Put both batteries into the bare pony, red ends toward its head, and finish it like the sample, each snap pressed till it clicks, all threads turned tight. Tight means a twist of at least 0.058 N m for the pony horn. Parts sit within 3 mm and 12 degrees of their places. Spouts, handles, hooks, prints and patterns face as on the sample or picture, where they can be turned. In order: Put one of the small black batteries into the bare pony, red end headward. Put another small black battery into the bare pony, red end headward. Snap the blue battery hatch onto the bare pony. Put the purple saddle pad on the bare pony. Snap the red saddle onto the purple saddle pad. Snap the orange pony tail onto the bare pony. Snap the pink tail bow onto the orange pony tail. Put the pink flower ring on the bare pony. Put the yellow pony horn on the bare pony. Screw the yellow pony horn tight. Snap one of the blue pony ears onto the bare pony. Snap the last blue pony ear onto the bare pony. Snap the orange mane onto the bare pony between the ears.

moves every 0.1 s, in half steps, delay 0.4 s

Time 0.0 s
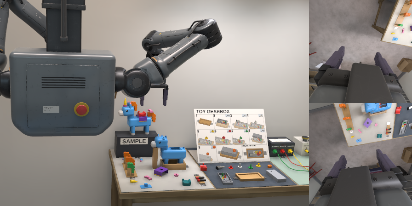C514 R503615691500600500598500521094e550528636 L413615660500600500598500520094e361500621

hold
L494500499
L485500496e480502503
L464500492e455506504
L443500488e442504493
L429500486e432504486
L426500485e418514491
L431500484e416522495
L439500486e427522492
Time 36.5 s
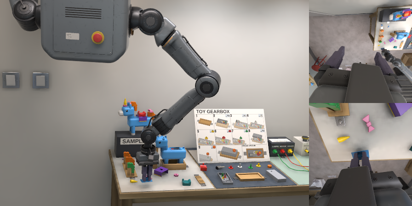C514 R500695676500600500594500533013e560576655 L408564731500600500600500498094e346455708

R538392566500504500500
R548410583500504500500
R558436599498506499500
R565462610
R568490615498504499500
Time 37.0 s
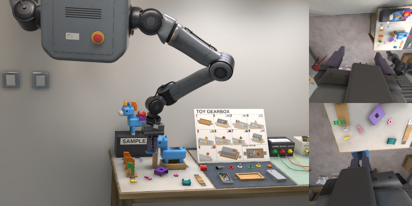C514 R506662686500600501595500530013e572558659 L408564731500600500600500498094e346455708

R567512616500506500500
R560534611
R557554600500504500500e475538539
R547572581500504500500
R535580561501504498500
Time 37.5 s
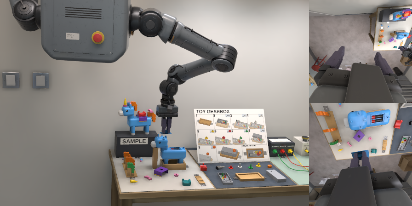C514 R525655719500600500597500525013e573555669 L408564731500600500600500498094e346455708

R518576534501504498500
R508564515
R505542504
R501524498
R500512500
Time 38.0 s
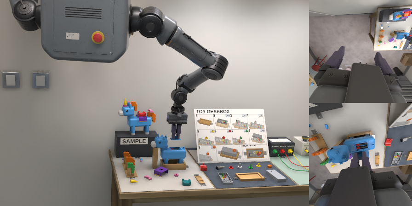C514 R535672735499600499598501522013e565567678 L408564731500600500600500498094e346455708

R498506499
R498504499
hold
hold
R502500501
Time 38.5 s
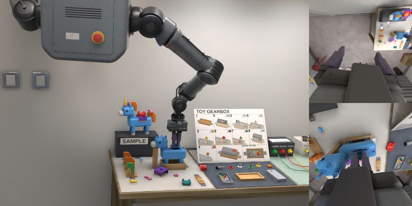C514 R535679736500600500598500522013e562571678 L408564731500600500600500498094e346455708

hold
R500500500
hold
hold
hold
R500504500500502500500
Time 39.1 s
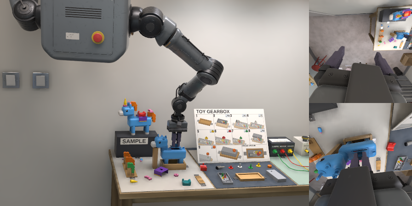C514 R535679736500600500598500522013e562571678 L408564731500600500600500498094e346455708

R501508498
R501508498
R500508500
R500506500
R500506500
R500504500
hold
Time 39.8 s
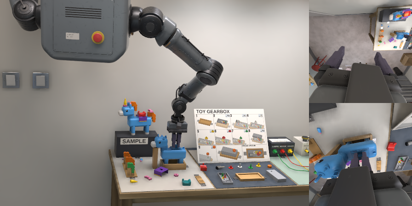C514 R535681736500600500598500521013e561572678 L408564731500600500600500498094e346455708

hold
R498504496
R497508495
R496514489498502499500
R494520485
R493526481
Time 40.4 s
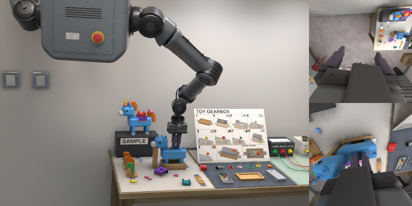C514 R535682736500600500598500521013e561572678 L408564731500600500600500498094e346455708

R492528478496502499500
R492528478
R493526481
R495516488497498500500
R498506496497498503500
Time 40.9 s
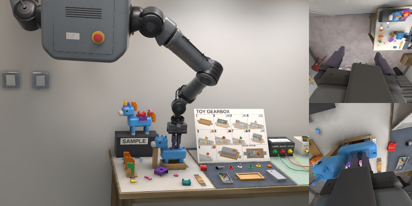C514 R535682736501600501598499520013e561572678 L409564732500600500600500498094e346455709

R498500499497498503500
R500494500
hold
R500494500
hold
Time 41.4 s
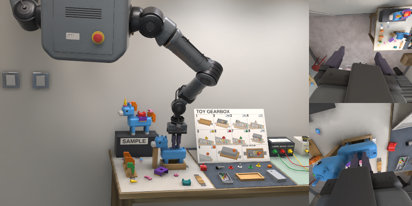C514 R535682736500600500598500520013e561572678 L408564731500600500600500498094e346455708

hold
hold
R500502500
R500506500500498500510
hold
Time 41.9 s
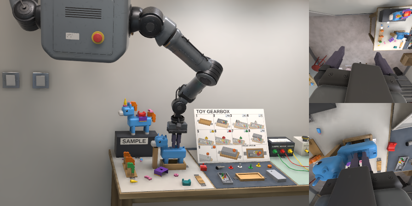C514 R535681736500600500598500521013e561572678 L408564731500600500600500498094e346455708

hold
hold
hold
R500500500
R500498500
R500488500
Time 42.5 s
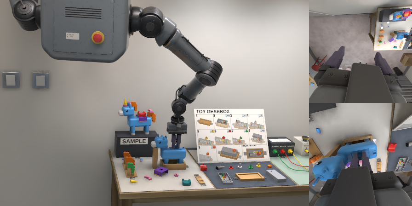C514 R535682736500600500598500521021e561572678 L408564731500600500600500498094e346455708

R500470500500500500540
R501440498502498501540
R501414498502494504540
R498390496505486507540
R494378492509480511533
R492384485510478513500
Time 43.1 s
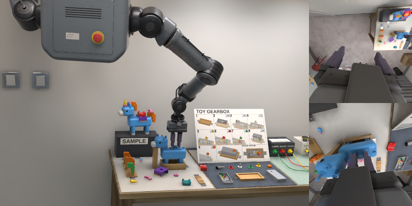C514 R535677736500600500598500521023e564568677 L408564731500600500600500498094e346455708

R487400478510476513500
R477432468511474512500
R472466458514474512500
R466514450514476512500
R461556446514476512500
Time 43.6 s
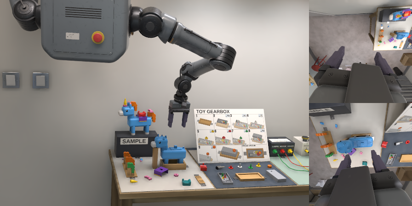C514 R534647733491599507593506537064e576547670 L408564731500600500600500498094e346455708

R462592449515476510500
R469612453516478509500
R475624461518478510500
R480626470518476510500e473584482
R486620480518476507500e468584489
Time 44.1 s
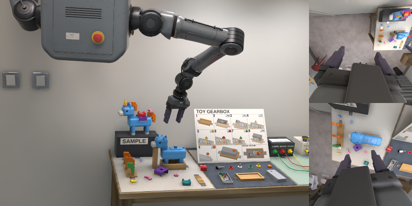C514 R525648721479596515581509559064e579539663 L408564731500600500600500498094e346455708

R491606489518480507500
R496586492515484504500
R500566494510488503500
R500542500506494502500
R500524500
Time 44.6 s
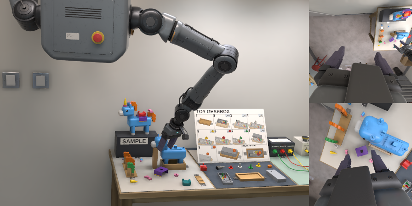C514 R519684713465590525564503577064e571560659 L408564731500600500600500498094e346455708

R501512498
R500506500500500500500
hold
hold
hold
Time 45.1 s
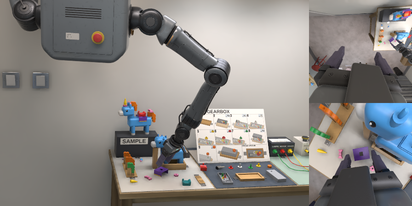C514 R519694712462588528559500580064e566569658 L408564731500600500600500498094e346455708

R500508500
R500518500500498500500
R499530502
R500536503
R499534502
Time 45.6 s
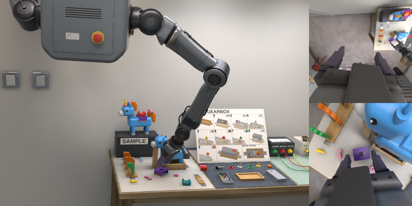C514 R519696712462588528559500581064e566569659 L408564731500600500600500498094e346455708

R500526500
R500518500
R502512501
hold
hold
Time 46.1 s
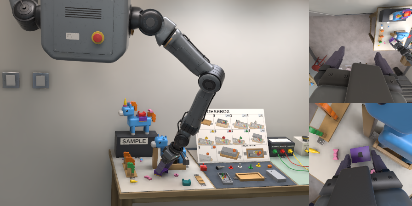C514 R519704712462588527559500581064e561576660 L408564731500600500600500498094e346455708

R500500500500500500490
hold
hold
hold
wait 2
R500500500500500500495
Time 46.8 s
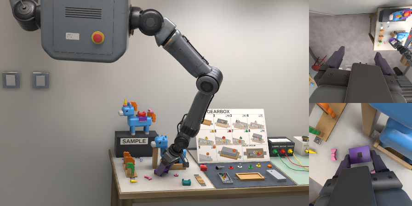C514 R519705712462588528559500581060e560577660 L408564731500600500600500498094e346455708

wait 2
R500486500
R500466500
R505438497500494497500
R508412494500486497500
R517392486498474496500
R530386480497462497500
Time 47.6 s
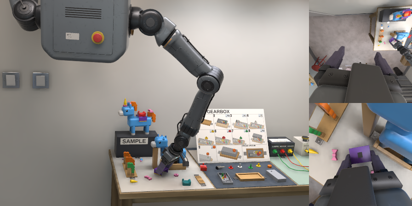C514 R519700712462588527558500581059e562575659 L408564731500600500600500498094e346455708

R542400491497456497500
R549422510498454499500
R549454547499454502500
R548482583499454502500
R533508601497454503500
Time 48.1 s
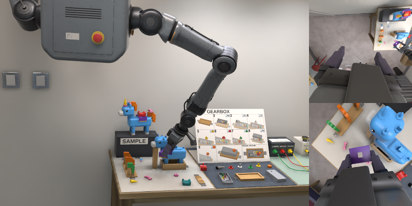C514 R525675709460590516535499594059e576550661 L408564731500600500600500498094e346455708

R520524601499456504500
R507536579499462504500
R501540551500472503500
R499532523500486503500
R500520506500496500500
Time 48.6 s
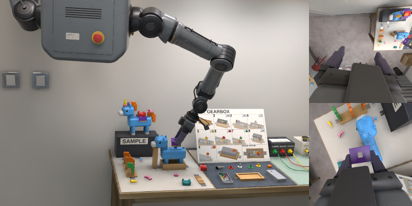C514 R536672732454589495489500599059e570559677 L408564731500600500600500498094e346455708

R503512500
R500508500
R499504502500500500500
R500502500
R502502501
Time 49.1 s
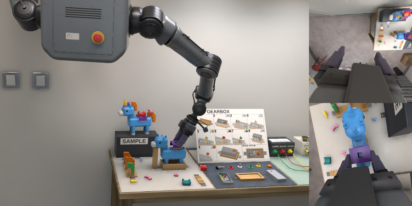C514 R536678736454588490479500598059e561567688 L408564731500600500600500498094e346455708

R500502500
hold
hold
hold
R500504500499498502500
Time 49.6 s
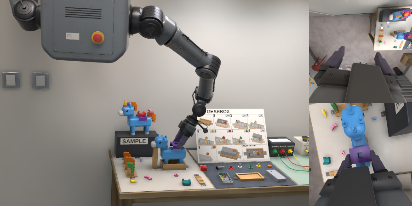C514 R536679736454588490479500598059e561567689 L408564731500600500600500498094e346455708

R499508502499496502500
R499508502
R500510500
R501510498
R498510499
R500510500
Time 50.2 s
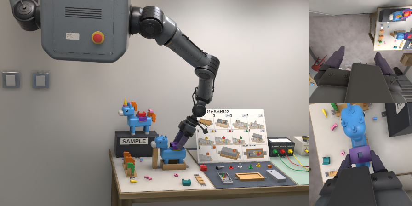C514 R536680736454588489477500597059e559568691 L408564731500600500600500498094e346455708

R500510500
R500508500
R500508500
hold
R499502502
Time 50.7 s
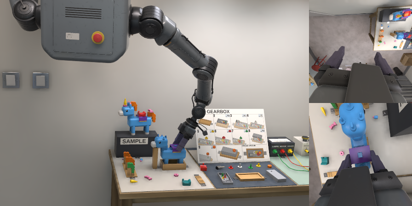C514 R536683736454588489477500597059e557570692 L408564731500600500600500498094e346455708

hold
hold
R500500500500500500510
hold
hold
hold
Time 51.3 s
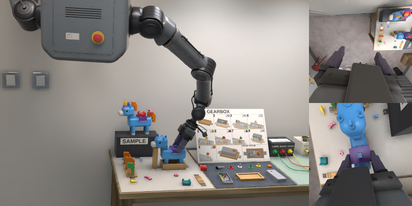C514 R536684736454588489477500597059e556571693 L408564731500600500600500498094e346455708

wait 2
R502498501
R502486501
R500468500500502500479
R504444498498508493500
R508422496494518485500
R517410499490536471500
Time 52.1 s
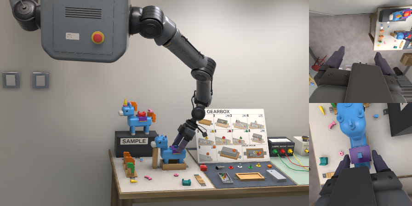C514 R536684736454588489477500597069e557570692 L408564731500600500600500498094e346455708

R529412496488552461500
R551430496491562458500e540436465
R572454495494566458500
R583488494497568463500
R583522494500570472500
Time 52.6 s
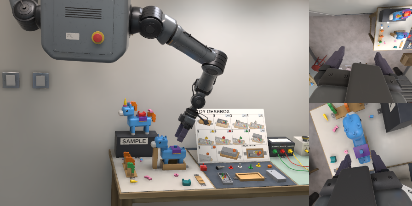C514 R539665736467594493499507600049e571556680 L408564731500600500600500498094e346455708

R576552494501570480500
R566568496502570488500
R552580497501570496500
R542588496500570500500
R528592498500568503500
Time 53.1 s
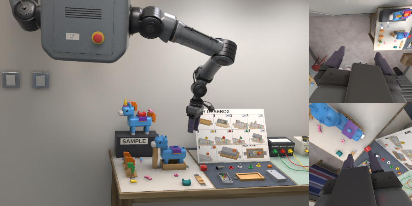C514 R561662735500600500566500575048e574551675 L408564731500600500600500498094e346456708

R517590499500566503500
R508580499500556503500
R503566500500540500500
R502544501501522498500
R500524500
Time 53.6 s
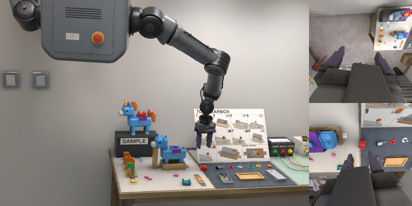C514 R572684734500600500597500525048e565567679 L408564731500600500600500498094e346456708

R503512500
hold
R499502502
hold
hold
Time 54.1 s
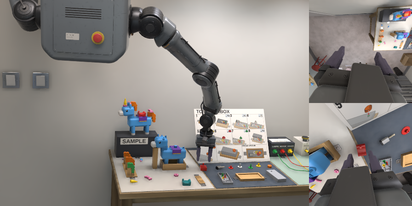C514 R573697734500600500600500500048e558575683 L408564731500600500600500498094e346456708

hold
R500508500
R502518501
R502528501500502500500
R503536503
R502536501
